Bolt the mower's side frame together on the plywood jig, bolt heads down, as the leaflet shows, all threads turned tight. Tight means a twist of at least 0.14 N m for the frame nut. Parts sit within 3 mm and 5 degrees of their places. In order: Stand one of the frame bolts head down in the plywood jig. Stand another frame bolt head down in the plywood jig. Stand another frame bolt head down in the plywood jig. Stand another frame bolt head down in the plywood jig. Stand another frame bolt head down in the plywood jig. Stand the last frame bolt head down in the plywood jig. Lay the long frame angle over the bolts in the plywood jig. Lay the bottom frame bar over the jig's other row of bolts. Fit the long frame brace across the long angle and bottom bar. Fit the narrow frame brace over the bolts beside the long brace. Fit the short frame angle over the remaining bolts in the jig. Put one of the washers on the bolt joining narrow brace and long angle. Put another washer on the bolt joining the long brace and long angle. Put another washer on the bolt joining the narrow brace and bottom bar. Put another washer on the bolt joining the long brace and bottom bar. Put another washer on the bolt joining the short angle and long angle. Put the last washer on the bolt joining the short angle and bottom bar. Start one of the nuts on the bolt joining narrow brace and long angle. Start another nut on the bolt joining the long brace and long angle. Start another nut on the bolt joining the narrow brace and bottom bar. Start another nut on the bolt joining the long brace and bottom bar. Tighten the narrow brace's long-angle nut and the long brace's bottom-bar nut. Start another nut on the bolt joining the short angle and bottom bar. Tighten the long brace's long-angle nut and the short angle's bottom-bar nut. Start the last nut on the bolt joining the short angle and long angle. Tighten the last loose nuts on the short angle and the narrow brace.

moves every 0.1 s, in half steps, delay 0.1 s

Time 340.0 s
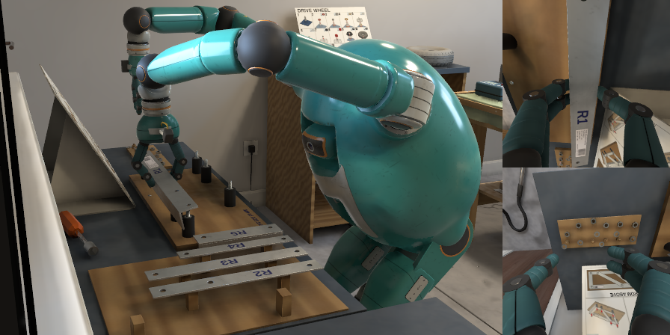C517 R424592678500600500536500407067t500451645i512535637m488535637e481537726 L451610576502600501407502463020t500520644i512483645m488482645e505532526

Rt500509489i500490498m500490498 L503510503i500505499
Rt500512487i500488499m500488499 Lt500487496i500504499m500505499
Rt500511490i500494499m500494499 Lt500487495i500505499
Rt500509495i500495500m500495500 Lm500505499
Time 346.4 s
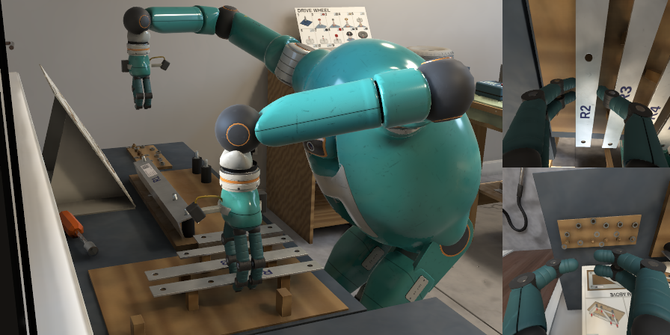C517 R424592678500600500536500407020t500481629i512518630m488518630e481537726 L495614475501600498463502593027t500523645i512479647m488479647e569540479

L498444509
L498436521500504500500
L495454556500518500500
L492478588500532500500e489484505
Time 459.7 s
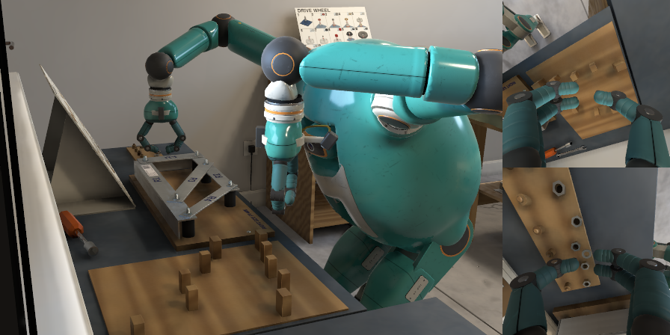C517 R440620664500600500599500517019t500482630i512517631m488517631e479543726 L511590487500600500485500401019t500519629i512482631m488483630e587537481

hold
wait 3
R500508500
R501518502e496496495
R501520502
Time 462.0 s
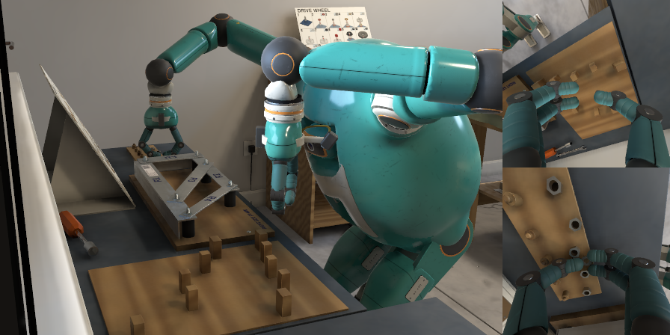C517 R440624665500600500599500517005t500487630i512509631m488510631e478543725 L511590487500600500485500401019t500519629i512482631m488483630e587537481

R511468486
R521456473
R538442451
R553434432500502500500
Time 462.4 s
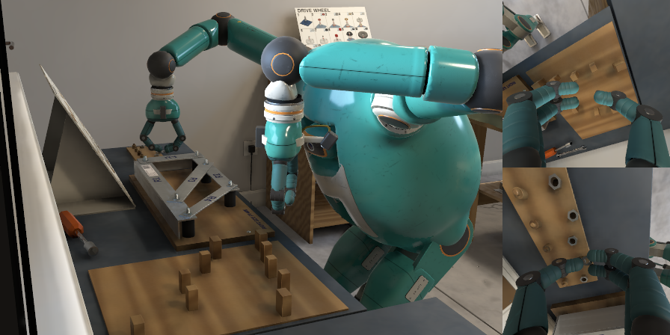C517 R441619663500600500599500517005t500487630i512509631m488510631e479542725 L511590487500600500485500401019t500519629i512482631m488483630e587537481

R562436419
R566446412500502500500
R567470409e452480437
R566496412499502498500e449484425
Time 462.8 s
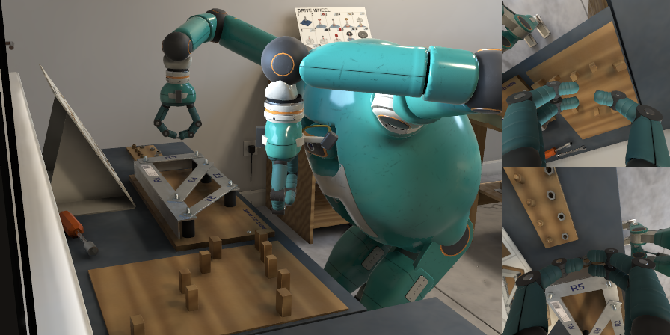C517 R455604645499600500599501516005t500487630i512509631m488510631e472538718 L511590487500600500485500401019t500519629i512482631m488483630e587537481

R552512430e458490435
R535518454
R517514478
R507506494
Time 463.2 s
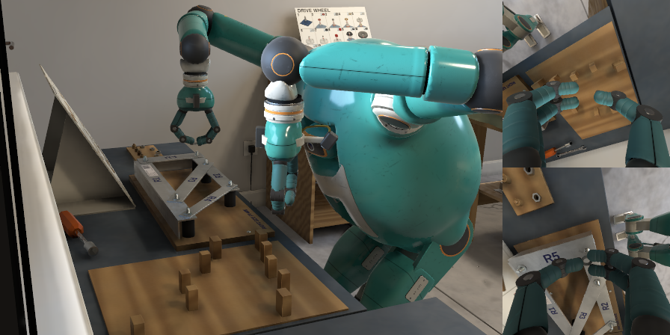C517 R467605630500600500599500515005t500487630i512509631m488510631e463536704 L511590487500600500485500401019t500519629i512482631m488483630e587537481

hold
hold
hold
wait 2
R494508508
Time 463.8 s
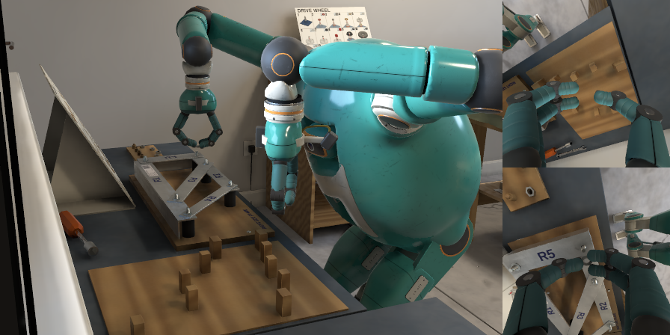C517 R468605629500600500599500515005t500487630i512509631m488510631e463536703 L511590487500600500485500401019t500519629i512482631m488483630e587537481

R491516513
R493516510
R495512504501500502500
R498510501
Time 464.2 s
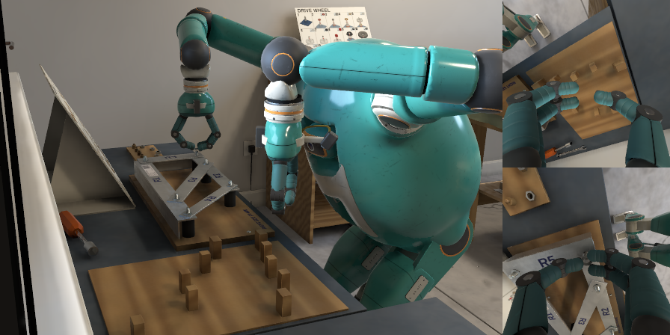C517 R466608631500600500599500515005t500487630i512509631m488510631e463537705 L511590487500600500485500401019t500519629i512482631m488483630e587537481

R502512499
R500514500
R500514500
R500508500
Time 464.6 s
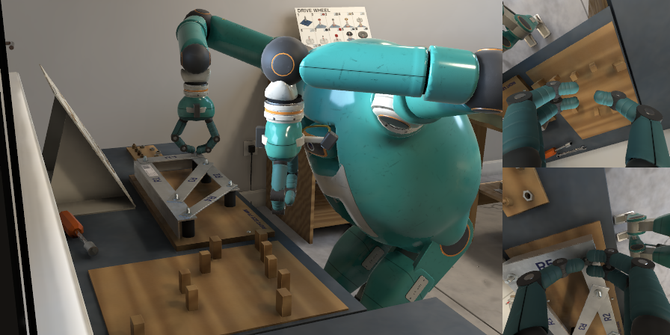C517 R466610631500600500599500515002t500489629i512509631m488507630e463539705 L511590487500600500485500401019t500519629i512482631m488483630e587537481

hold
Ri500496498
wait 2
R500500500500502500500t500502499i500498499
Rt500499500i500499500
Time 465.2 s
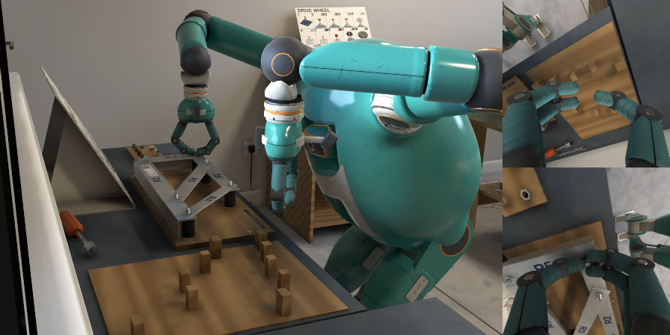C517 R466611631500600500599500515002t500489629i512509631m488506630e462539705 L511590487500600500485500401019t500519629i512482631m488483630e587537481

Rt500498500i500502500m500502500
Rt500497500i500503500m500503500
Rt500496500i500505500m500505500
R500498500500498500500t500493500i500509500m500510501
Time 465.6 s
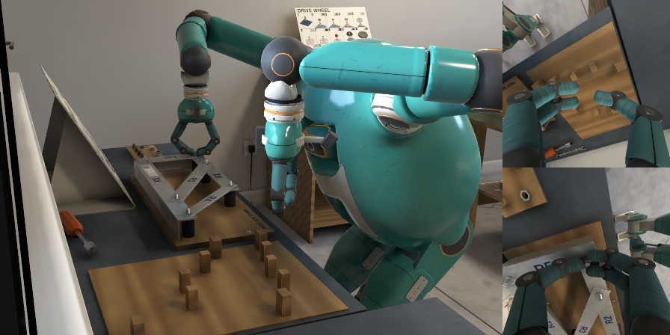C517 R466611631500600500599500514004t500487629i512510631m488507630e462539705 L511590487500600500485500401019t500519629i512482631m488483630e587537481

R497482503500496500500t500495500i500507500
R490468507500494500500
R471470523500482500500
R447482541500470500500
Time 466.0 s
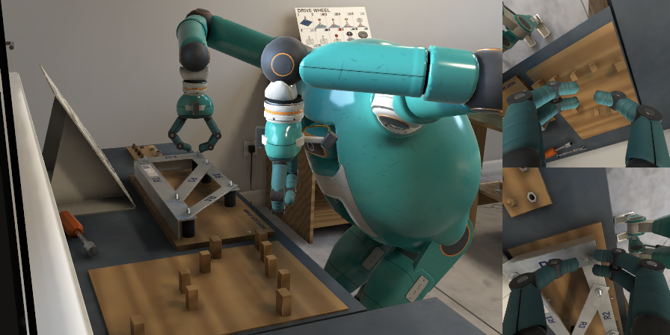C517 R466609632500600500599500516018t500482629i512517631m488515630e464538706 L511590487500600500485500401019t500519629i512482631m488483630e587537481

R434508551500462500500i500500499m500501500
R432534553502458499500
R439552547502458499500
R445558541500460500500
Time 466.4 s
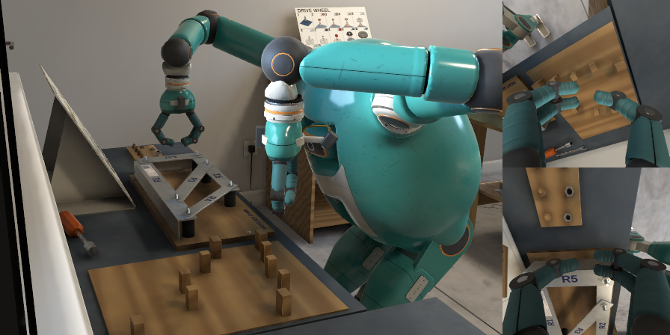C517 R452609642500600500591500542020t500481629i512518630m488517631e468540714 L511590487500600500485500401019t500519629i512482631m488483630e587537481

R461546530500468500500
R475532520501478502500
R488516508e500500500
Re502492499
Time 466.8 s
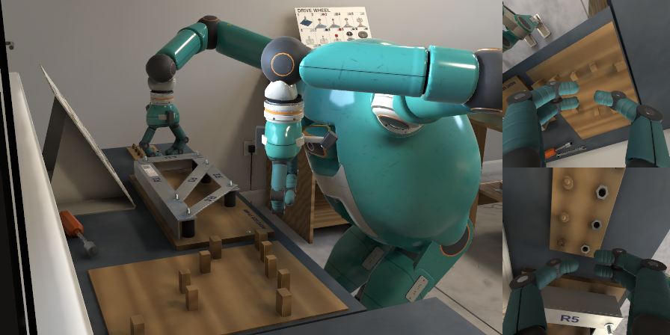C517 R444619648501600500579499561020t500481629i512518630m488518631e469544717 L511590487500600500485500401019t500519629i512482631m488483630e587537481

hold
hold
hold
hold
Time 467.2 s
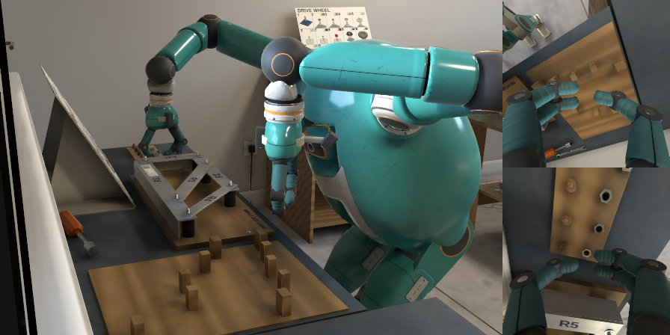C517 R443620649500600500578500563020t500481629i512518630m488518631e470543716 L511590487500600500485500401019t500519629i512482631m488483630e587538481

hold
R500510500
R501520502
R501520502
R500516500t500504500i500496500m500496500
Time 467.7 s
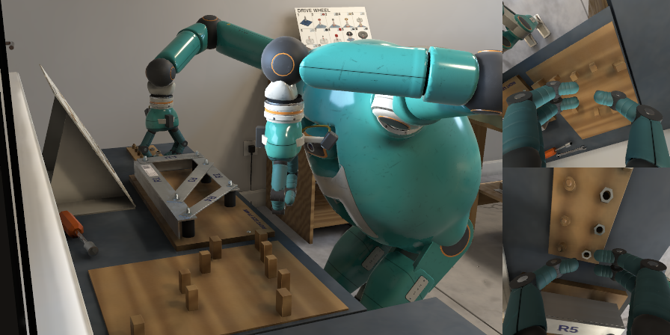C517 R443622649500600500578500563020t500481629i512518630m488518631e469544716 L511590487500600500485500401019t500519629i512482631m488483630e587538481

R500510500t500505500m500495500
Rt500505500i500496500m500495500
Rt500504500i500495500m500495500
Rt500503500m500495500
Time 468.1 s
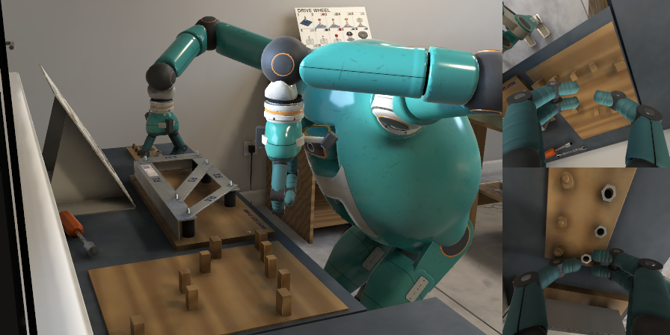C517 R443624649500600500578500563012t500485629i512514630m488514630e469544716 L511590487500600500485500401019t500519629i512482631m488483630e587538481

Rt500503500i500495500m500495500
Rt500498500i500501500m500495500
Rm500495500
Rt500500499i500499499m500500499
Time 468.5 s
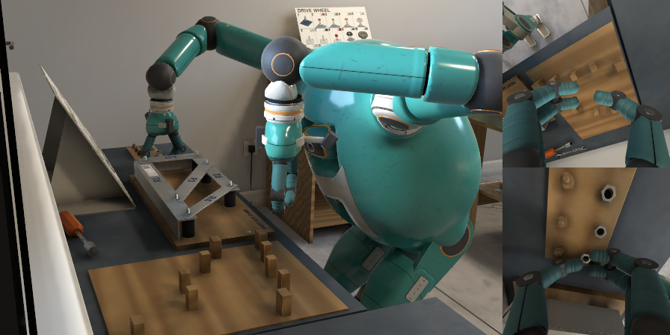C517 R443624649500600500578500563006t500487630i512512631m488509631e469544716 L511590487500600500485500401019t500519629i512482631m488483630e587538481

Rt500504498i500496499m500500499
Rm500500499
hold
hold
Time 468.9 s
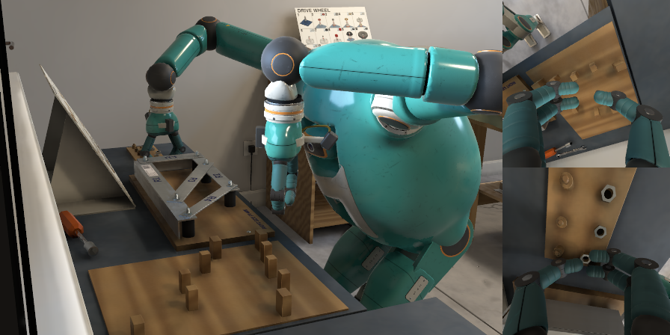C517 R443624649500600500578500563005t500487629i512512630m488507630e469544716 L511590487500600500485500401019t500519629i512482631m488483630e587538481

R500492500t500503499
R499482498
R503466489500498500500i500496498
R506450477500494500500
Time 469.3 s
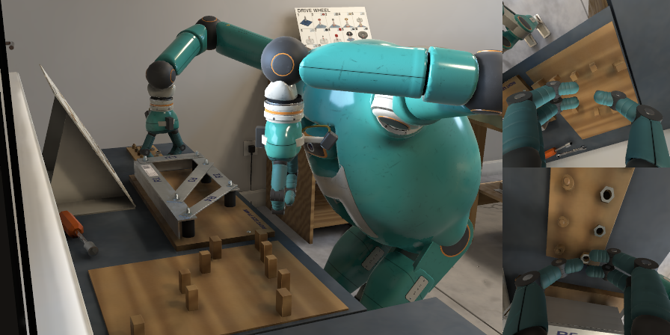C517 R443622649500600500578500563005t500488629i512512631m488506629e469544716 L511590487500600500485500401019t500519629i512482631m488483630e587538481

R512432455500490500500
R516422433500486500500
R523434410500482500500
R527458394500482500500e453482412
